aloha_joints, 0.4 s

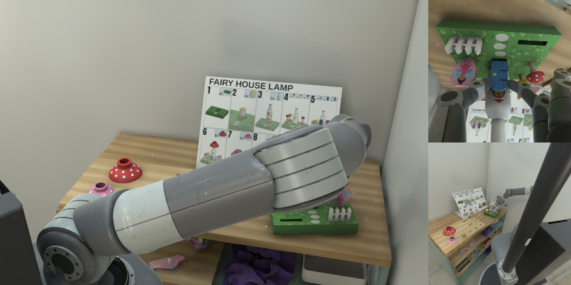R joints 60 59 68 101 -48 44 -140, 689 -13 109, 32 45 -84, -78 63 4, 29, tips 0 -28 175, 30 108 171, 0 24 178, -30 95 176. Torso joints 770. Camera -173 -591 828, 57 65 -50, 75 -66 0
[1.051, 1.026, 1.187, 1.754, -0.837, 0.769, -2.438, 0.19, 0.000, -0.028, 0.175, 0.030, 0.108, 0.171, 0.000, 0.024, 0.178, -0.030, 0.095, 0.176, 0.770]

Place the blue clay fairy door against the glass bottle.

[1.052, 1.022, 1.173, 1.780, -0.845, 0.716, -2.406, 0.09, 0.000, -0.014, 0.171, 0.030, 0.108, 0.171, 0.000, 0.004, 0.170, -0.030, 0.095, 0.176, 0.770]
